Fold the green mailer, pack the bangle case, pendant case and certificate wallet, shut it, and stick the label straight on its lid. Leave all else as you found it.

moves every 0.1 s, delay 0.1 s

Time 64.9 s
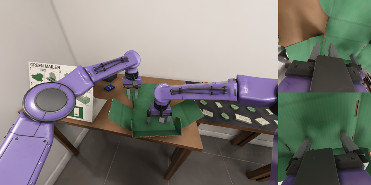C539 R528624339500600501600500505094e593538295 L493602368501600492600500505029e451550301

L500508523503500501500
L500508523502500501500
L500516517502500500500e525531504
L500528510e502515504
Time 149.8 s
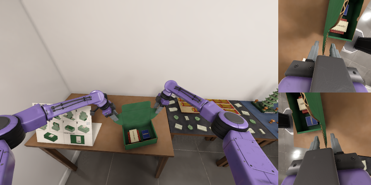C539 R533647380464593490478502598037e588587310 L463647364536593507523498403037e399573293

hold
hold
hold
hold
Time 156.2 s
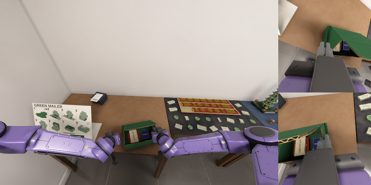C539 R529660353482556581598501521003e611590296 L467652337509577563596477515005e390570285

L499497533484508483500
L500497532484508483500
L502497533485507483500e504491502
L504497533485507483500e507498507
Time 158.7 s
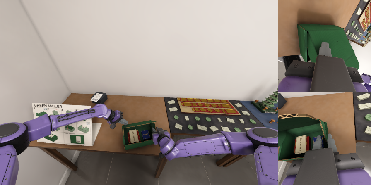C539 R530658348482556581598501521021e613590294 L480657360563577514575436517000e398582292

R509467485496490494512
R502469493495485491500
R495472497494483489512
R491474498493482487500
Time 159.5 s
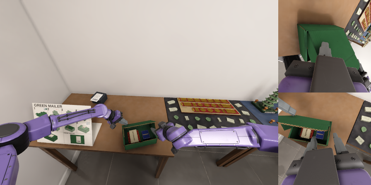C539 R528638341471573562581484557063e620570287 L480657360562577515575436517000e398582292

R487478493493481488510
R485478492493481487500
R484481491493481487511
R482483489492481487500
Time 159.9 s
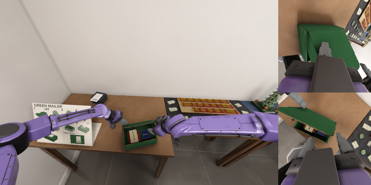C539 R523630338470582549563478575084e616560289 L480657360562577515575436517000e398582292

R480485488492481488510e481481512
R478487488492481488500
R477489489493481488500
R477491491493481488500
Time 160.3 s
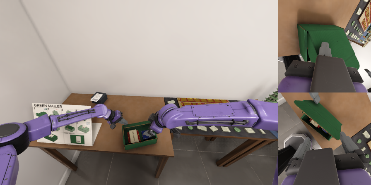C539 R515625334473590535540478589094e608553294 L480657360562577515575436517000e397582292

R476492491493481488500
R476494492492481488500
R475495492493481488500
R475496493493481488500e462496518
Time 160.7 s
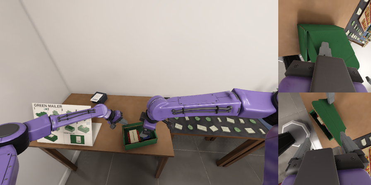C539 R508623332479595523519481596094e600550298 L480657360562577515575436517000e398582292

R474497494493481488500e460499518
R475499495493481487500e459501517
R473503495493482488500
R468510496494484489500
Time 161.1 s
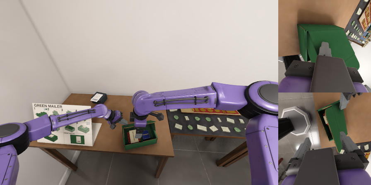C539 R498623329492599510490490599094e582549305 L480658360562577515575436517000e398582292

R469513497495487492500
R479510499
hold
hold
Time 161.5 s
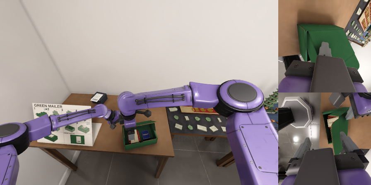C539 R490626329499600504479495598094e571551308 L481658360563577515575436517000e398582292

R501500499500500500500
hold
hold
R501510497
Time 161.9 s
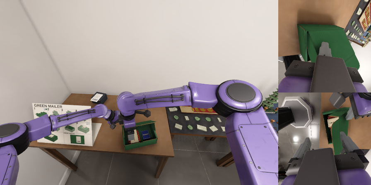C539 R490626329499600504478495598094e570551308 L480658360562577514575436517000e398582292

R502521493e501509503
R504529485501500500500e503509503
R505530477503500501500e504507502 L499501503
R507535469505500501500e504506502 L496504517
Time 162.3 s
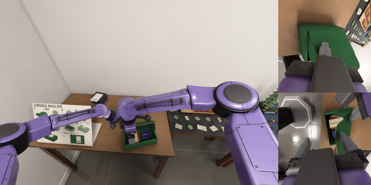C539 R491634324499600506478494597094e570553309 L480658360562577514575436517000e398582292

R508542464506500501500e500508503 L492511533
R508549465507500502500e494511504 L489526537
R507554469508500502500e489515506 L490542530
R506558474508500502500e482520507 L493555517
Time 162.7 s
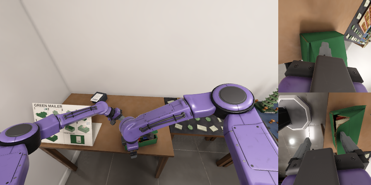C539 R494650313497599515479485597094e569556310 L477665371562577514575436517000e405590296

R504560479508500502500e478526508 L497556506500500500500
R503561486508500502500e477532508 L499541498
R502560492508500502500e478537507 L501520494
R501549497e481533504 L501505492
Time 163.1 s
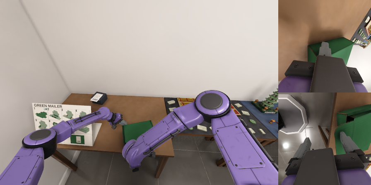C539 R495669307495597523479476595094e563563312 L476680372563577513575436517000e411599297

R500534502e488526502 L502501490
R499520505501500500500 L501500492
R499511507
R498496508
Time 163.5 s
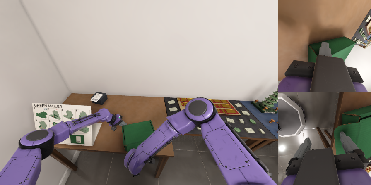C539 R495681307494596527479472594093e558573314 L476680370562577514575436517000e408598296

R497480512
R495472522498500500500
R494474530496500499500e513486499
R493478535495500499500e511492499
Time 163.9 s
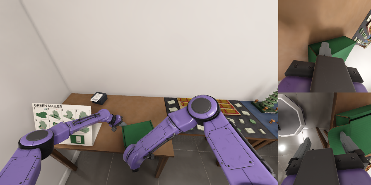C539 R494675312494596526479473594094e560569313 L477681369562577514575436517000e408599296

R493481535495500499500e510497500
R495486525
hold
R499498503
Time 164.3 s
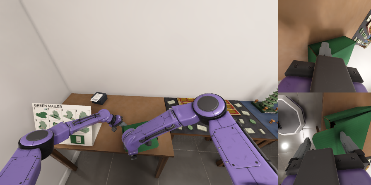C539 R492669322495598521479478595094e563567313 L477681369562577514575436517000e408599295

hold
hold
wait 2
L500500501
R500501500
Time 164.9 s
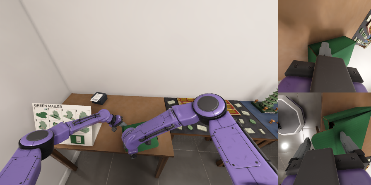C539 R491668323495598521479478595094e563567313 L477681369562577514575436517000e408599296

hold
hold
R502498503493498498500 L499501498500498499500
R502495505487496496500 L498501496500496499500
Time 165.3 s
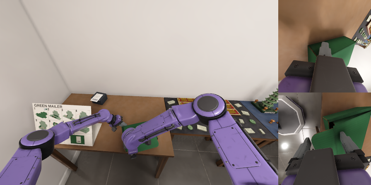C539 R491669323495598521479478595094e563567313 L477681369562577514575436517000e409599296

R501495507487496497500
R499496507 L499500498
R499497507504500501500
R499496509513500503500e498490498
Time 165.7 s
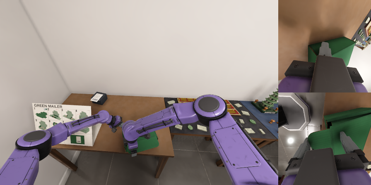C539 R492667325498600509475490596094e564568313 L476681368563576516574435519000e407598295

R498495511519500505500e499489498
R496495515520500505500
R495495517519501505500
R495496520518501505500
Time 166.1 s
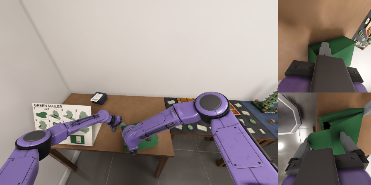C539 R491666328493596527475472593094e564565313 L476681369562576517574435520000e407598295

R494498523515500504500
R494501526511500503500
R493504529505500502500
R493508531498501500500e496512502
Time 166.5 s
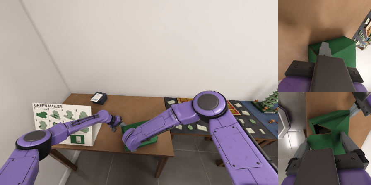C539 R489665336489590543477456587094e561564313 L476681369562576517574435520000e407598295

R493509531493501499500e497517503
R493510529489501498500 L502501497
R495509521487501497500
R497507512485500497500
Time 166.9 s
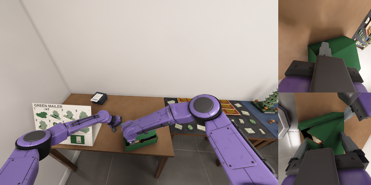C539 R487668344492594534476465591094e560570313 L476681368563576516574435520000e407598294

R499506502485500497500
R501506497486500497500
R502508493487500497500
R502510492488500497500
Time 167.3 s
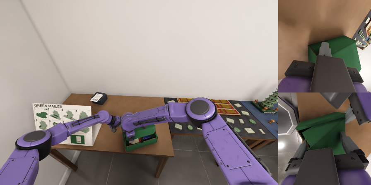C539 R486668346495598520475479595094e559573314 L476681368563576516574435519000e407598295

R503510490489500498500
R502508491
R502503492501500501500
R502500492510500502500e506488499
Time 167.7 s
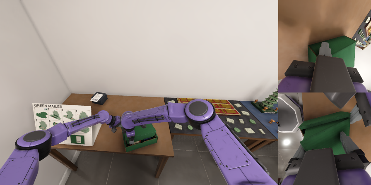C539 R487670344497599513475487596094e558574314 L476681368563576516574435519000e406598295

R503496488515500504500e507483499
R504492483516500504500
R505492480
R505493479505500502500
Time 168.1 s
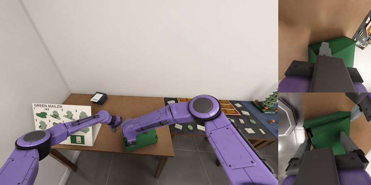C539 R488668338492595531476468592094e560567313 L476681368563576516574435519000e407598295

R504496486
hold
hold
hold
